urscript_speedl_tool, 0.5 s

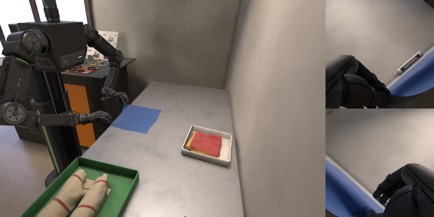R -296 570 886, 78 62 13, 61 -79 11, 22, tips 12 22 105, 17 57 105, 3 57 105, -11 57 103, -23 58 92. L -242 572 1109, 62 62 -48, -49 79 38, 0, tips 12 -35 106, 18 -43 106, 2 -39 106, -11 -38 102, -23 -39 92. Base. Camera 1383, 1 48 88, 100 -3 0

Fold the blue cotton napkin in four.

speedl(in_tool([0.001, 0.010, 0.004, 0.00, 0.00, 0.00]), a=5) # right
rq_move(183) # right
set_thumb([0.000, 0.000, 0.000]) # right
set_index([0.000, 0.000, 0.000]) # right
set_middle([0.000, 0.000, 0.000]) # right
set_ring([0.000, 0.000, 0.000]) # right
set_little([0.000, 0.000, 0.000]) # right
speedl(in_tool([0.000, 0.000, 0.000, 0.00, 0.00, 0.00]), a=5) # left
rq_move(255) # left
set_thumb([0.000, 0.000, 0.000]) # left
set_index([0.000, 0.000, 0.000]) # left
set_middle([0.000, 0.000, 0.000]) # left
set_ring([0.000, 0.000, 0.000]) # left
set_little([0.000, 0.000, 0.000]) # left
set_base([0.000, 0.000, 0.000])
